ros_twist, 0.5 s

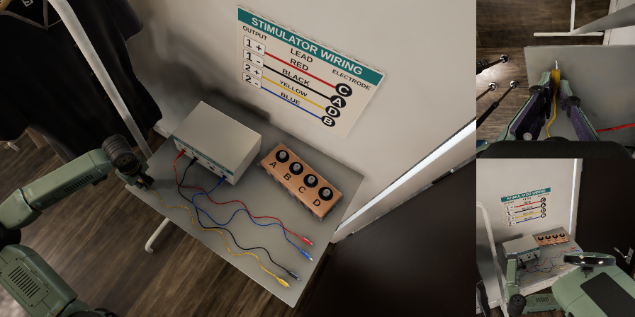R 644 196 20, 0 0 -100, 99 -16 0, 11. Base. Camera 441 -267 1020, 39 19 -90, 44 -90 0

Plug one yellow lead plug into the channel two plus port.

twist: {linear: {x: 0.009, y: -0.033, z: 0.088}, angular: {x: 0.00, y: 0.00, z: -0.47}}
gripper: {position: 0.000}
cmd_vel: {linear: {x: 0.000, y: 0.000}, angular: {z: 0.000}}
